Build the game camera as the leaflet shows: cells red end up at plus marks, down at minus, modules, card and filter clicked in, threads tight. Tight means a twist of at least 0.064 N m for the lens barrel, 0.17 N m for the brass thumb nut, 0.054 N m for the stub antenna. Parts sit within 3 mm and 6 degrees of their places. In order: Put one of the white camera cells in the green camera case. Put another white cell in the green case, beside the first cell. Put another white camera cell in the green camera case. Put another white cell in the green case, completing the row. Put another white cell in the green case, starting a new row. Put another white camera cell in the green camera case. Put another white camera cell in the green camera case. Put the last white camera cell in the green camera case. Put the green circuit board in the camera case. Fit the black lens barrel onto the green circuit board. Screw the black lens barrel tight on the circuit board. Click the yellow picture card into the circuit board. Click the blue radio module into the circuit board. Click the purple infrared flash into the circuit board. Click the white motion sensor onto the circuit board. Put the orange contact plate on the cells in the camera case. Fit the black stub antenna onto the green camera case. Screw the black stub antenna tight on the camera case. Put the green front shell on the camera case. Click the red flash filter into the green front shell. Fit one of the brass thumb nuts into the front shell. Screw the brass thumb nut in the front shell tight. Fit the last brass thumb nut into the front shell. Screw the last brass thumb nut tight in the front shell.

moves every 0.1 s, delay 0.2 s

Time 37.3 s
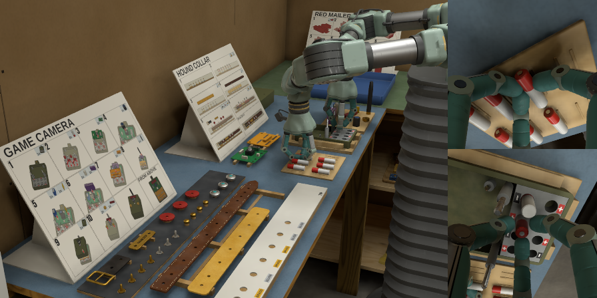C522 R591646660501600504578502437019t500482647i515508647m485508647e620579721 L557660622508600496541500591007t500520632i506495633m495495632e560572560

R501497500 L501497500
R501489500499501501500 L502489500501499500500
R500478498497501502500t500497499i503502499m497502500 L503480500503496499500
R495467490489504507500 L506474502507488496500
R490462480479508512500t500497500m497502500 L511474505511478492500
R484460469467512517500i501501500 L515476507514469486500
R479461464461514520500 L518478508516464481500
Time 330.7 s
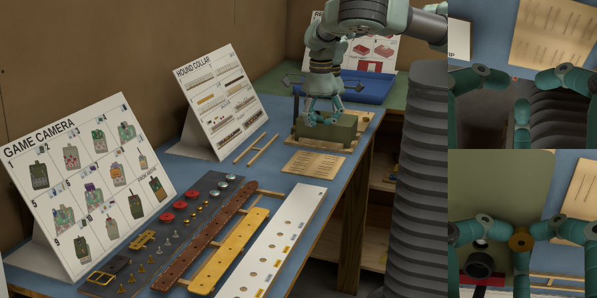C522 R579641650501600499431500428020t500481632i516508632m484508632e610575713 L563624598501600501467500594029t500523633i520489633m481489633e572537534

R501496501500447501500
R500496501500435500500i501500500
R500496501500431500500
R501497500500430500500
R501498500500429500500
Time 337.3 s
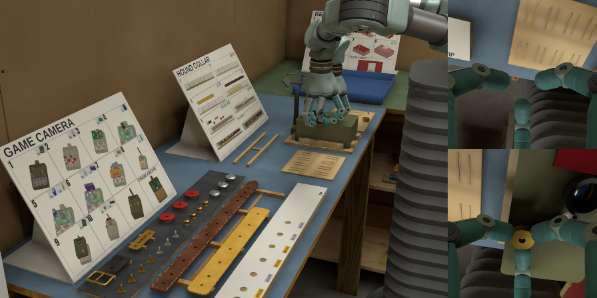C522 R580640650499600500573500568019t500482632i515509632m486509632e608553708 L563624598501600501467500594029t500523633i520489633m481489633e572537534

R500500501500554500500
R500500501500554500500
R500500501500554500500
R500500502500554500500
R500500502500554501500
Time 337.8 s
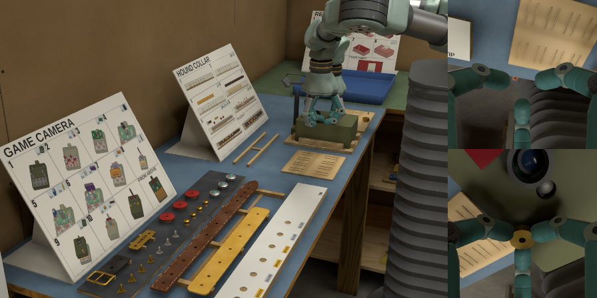C522 R580640649500600501600500494019t500482632i515509632m486509632e608558710 L563624598501600501467500594029t500523633i520489633m481489633e572537534

R500500502500554501500
R501500502500554500500
R501500502499554500500
R501500502500554500500
R501500501500553500500
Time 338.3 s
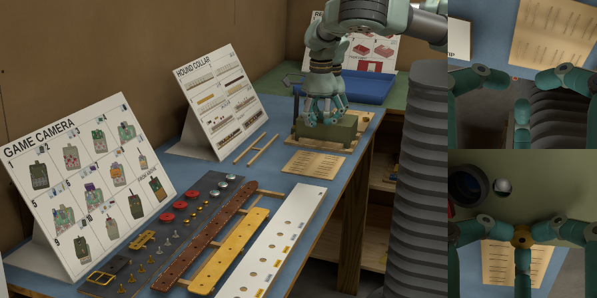C522 R580640650500600501563500423019t500482632i515509632m486509632e609564711 L563624598501600501467500594029t500523633i520489633m481489633e572537534

R502500501500553500500i488494493m509494494
R502500501500554501500
R502500501500554501500
R502500501500554500500
R502499501499550500500
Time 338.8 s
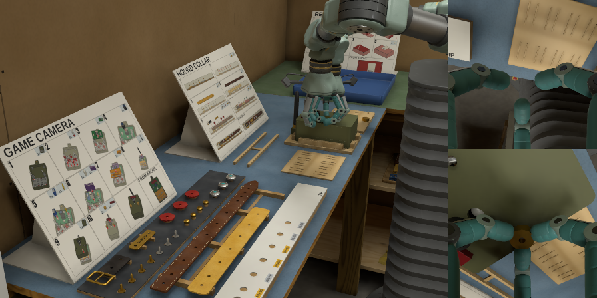C522 R579640650500600501487500401019t500482632i515509632m486508632e609571712 L563624598501600501467500594029t500523633i520489633m481489633e572537534

R502499501500535500500
R502500501500518500500
hold
hold
hold
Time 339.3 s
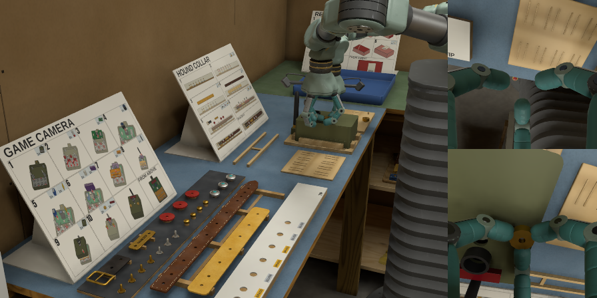C522 R579640650500600500436500423019t500482632i515509632m485508632e610577713 L563624598501600501467500594029t500523633i520489633m481489633e572537534

R502499501500499501500t500504498i494497497m505497497
R502499501500497501500t500499500i499500500m501500500
R502499501500492501500t500498500i501501500m499501500
R502499501500484500500t500497500i503501500m498501500
R502499500500466500500
R502498500500449500500
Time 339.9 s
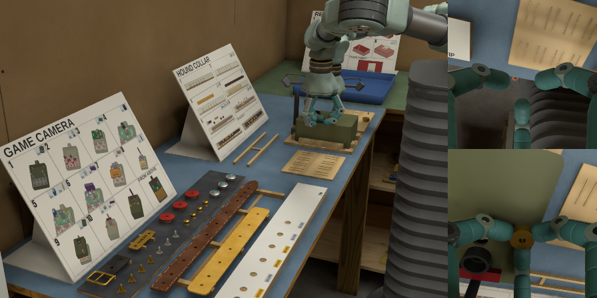C522 R579640650500600500438500421021t500481632i515510632m484509632e610577713 L563624598501600501467500594029t500523633i520489633m481489633e572537534

R501498500500436500500
R501497500500432500500
R501498500500431500500
R502498501500431500500
R502499501500431500500m499501500
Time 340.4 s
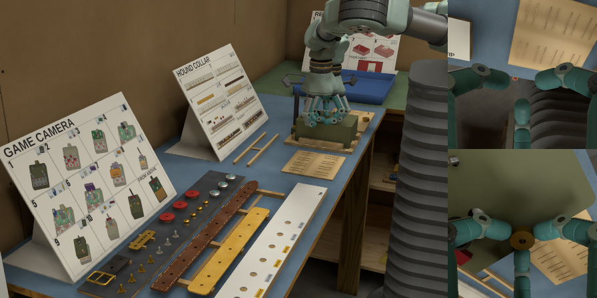C522 R580640650500600500508500400025t500479632i517511632m483509632e609570712 L563624598501600501467500594029t500523633i520489633m481489633e572537534

R502499501500431500500
R501499500500431500500
R501498501500431500500
R501498501500430500500i501500500
R501498501500430500500
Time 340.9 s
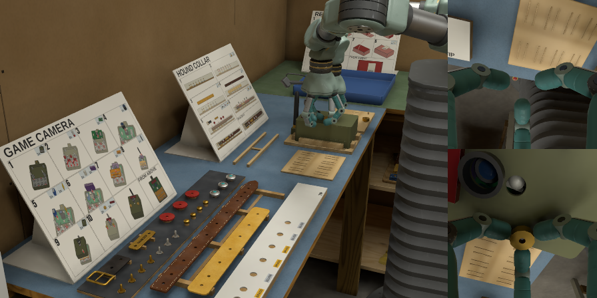C522 R580640650500600500591500458026t500479632i517511632m482510632e608562711 L563624598501600501467500594029t500523633i520489633m481489633e572537534

R502499500500431500500
R502499500500431500500
R502499501500431500500
R501498501500431500500
R501498501500431500500
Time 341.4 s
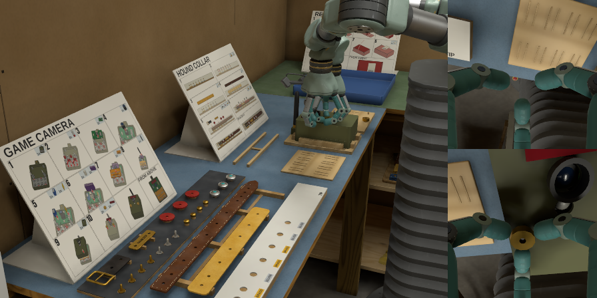C522 R580640650500600501581500558026t500479632i518511632m482510632e608555709 L563624598501600501467500594029t500523633i520489633m481489633e572537534

R501499500500431500500
R502499500500431500500
R501499501500430500500
R502499501500430500500
R501499501500431500500
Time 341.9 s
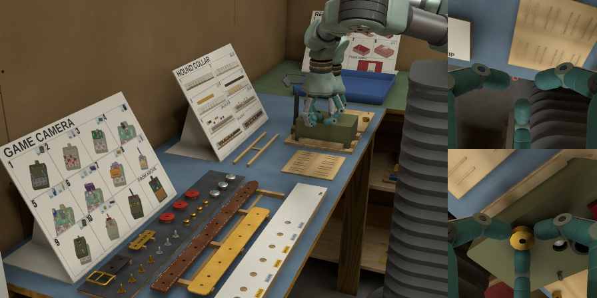C522 R580640650500600501500499600026t500479632i518511632m482510632e607550706 L563624598501600501467500594029t500523633i520489633m481489633e572537534

R502498500500431500500
R501499500500431500500
R501498500500430500500
R501499501500431500500
R502499501500431500500
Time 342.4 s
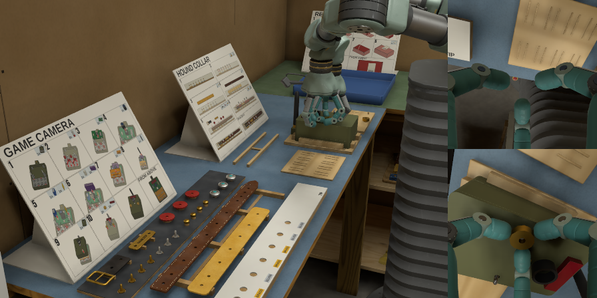C522 R580640650499600500408499539026t500479632i518511632m482510632e607546704 L563624598501600501467500594029t500523633i520489633m481489633e572537534

R502499501500434500500t500504500i497498500m503498500
R501498500500449500500i496497500m504498500
R501498501500469500500t500504500
R501499501500486500500t500499500i496497500m502499500
Rt500502498i497498497m504498497
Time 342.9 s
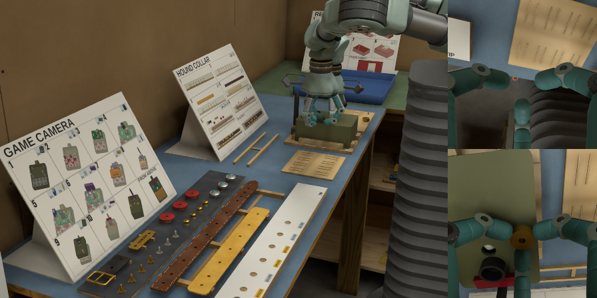C522 R580640650500600500417500444022t500481632i517510632m483509632e607543703 L563624598501600501467500594029t500523633i520489633m481489633e572537534

Rt500506496i492495494m508496494
Rt500508496i491494493m510495493
Rt500505497i493496495m507497495
R502498500500503500500m507497496
R502499500500518500500i492495495
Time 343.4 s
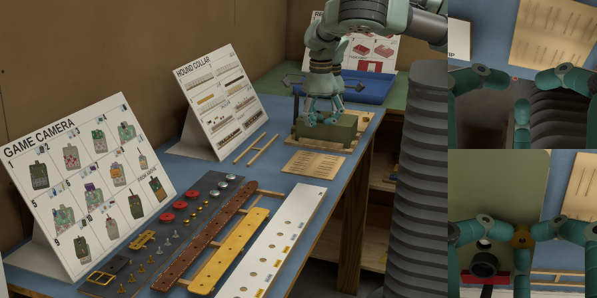C522 R579640650500600500425500434019t500482632i515509632m485508631e607543703 L563624598501600501467500594029t500523633i520489633m481489633e572537534

R502499500500535500500t500505498
R502500500500548500500
R502500500500553500500m508496496
R501500500500554500500t500506497
R501501500500554500500i491495494m509495495
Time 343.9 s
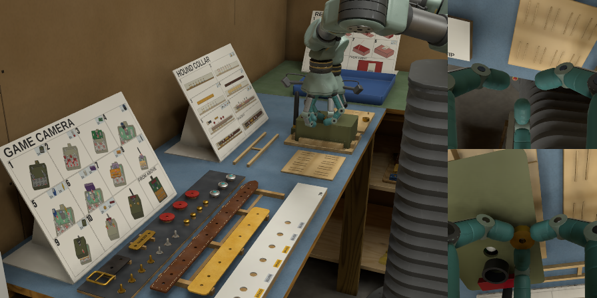C522 R580640650500600500407500463019t500482632i515509632m485508632e607544703 L563624598501600500467500594029t500523633i520489633m481489633e572537534

R501500500500553501500t500507496i489494493m510494494
R501500500500553501500
R501500500500554500500
R501500500500554500500
R501500500499554500500
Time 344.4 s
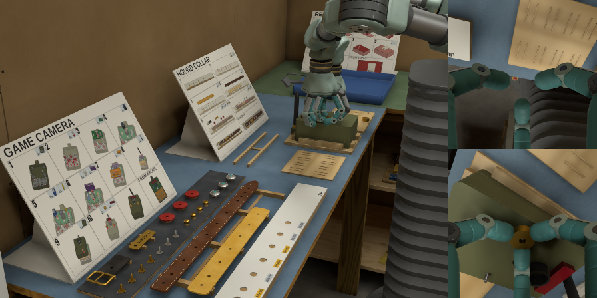C522 R580640650499600500409499542019t500482632i515508632m485508632e607546704 L563624598501600501467500594029t500523633i520489633m481489633e572537534

R501500500500553501500
R501500500500554501500
R501499500500554500500
R501500500499554500500
R501500500499553500500
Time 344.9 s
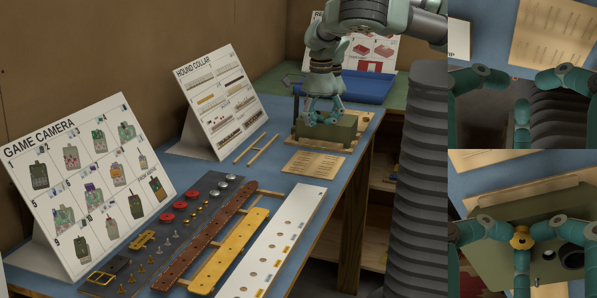C522 R580640650500600501469499595019t500482632i515509632m485508632e607549706 L563624598501600501467500594029t500523633i520489633m481489633e572537534

R501500500500553501500
R501500500500554501500
R501500501500554500500
R501500501500554500500
R501500501500553500500
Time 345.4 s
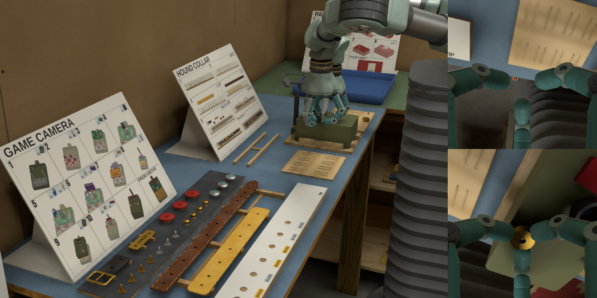C522 R580640650500600500541500591019t500482632i515509632m485508632e608553708 L563624598501600501467500594029t500523633i520489633m481489633e572537534

R501500501500554501500
R501499501500554501500
R501500501500554500500
R501500501500553500500
R501500501500553500500
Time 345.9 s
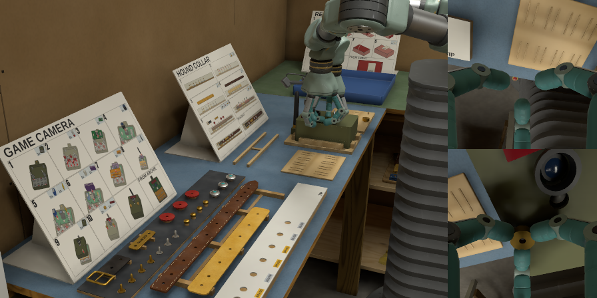C522 R580640650500600501597500524019t500482632i515509632m485508632e608558710 L563624598501600501467500594029t500523633i520489633m481489633e572537534

R501500501500554500500
R501500501500554500500
R501500501500554501500
R501500501500554501500
R501500501500554500500
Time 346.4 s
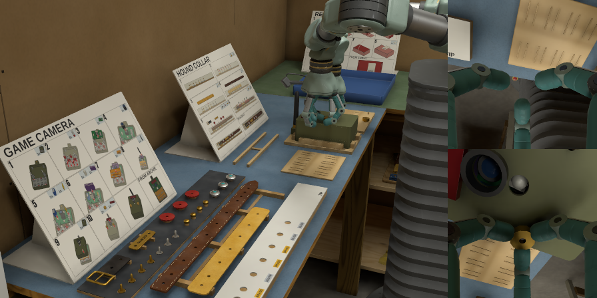C522 R580640650500600500584500445019t500482632i515509632m485508632e609564711 L563624598501600501467500594029t500523633i520489633m481489633e572537534

R501499501500554500500
R502500501500553500500
R502500501500553500500
R502500501500553500500
R502500501500554500500
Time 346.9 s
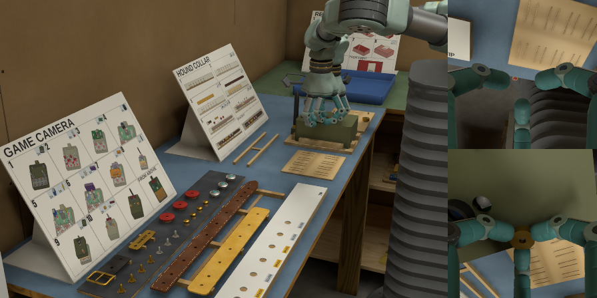C522 R579640650500600500517500401019t500482632i515509632m485508632e609571712 L563624598501600501467500594029t500523633i520489633m481489633e572537534

R502500501500554500500
R502500501500544500500
R502500501500526500500
hold
hold
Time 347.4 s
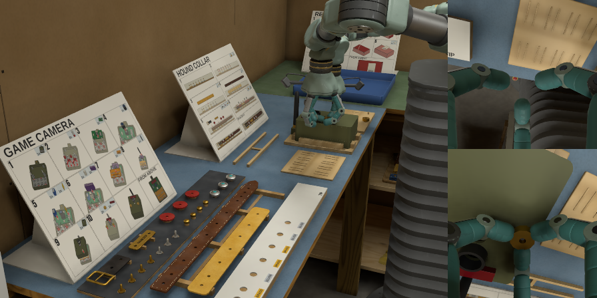C522 R579640650500600500441500419019t500482632i515509632m485508632e611578713 L563624598501600501467500594029t500523633i520489633m481489633e572537534

R502499500500500500500
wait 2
Rt500504498i495497497m505497497
R502500501500498500500t500501500i499500500m501500500
R502499501500493500500t500498500i501501500m499501500
R502499501500484500500t500497500i502501500m498501500
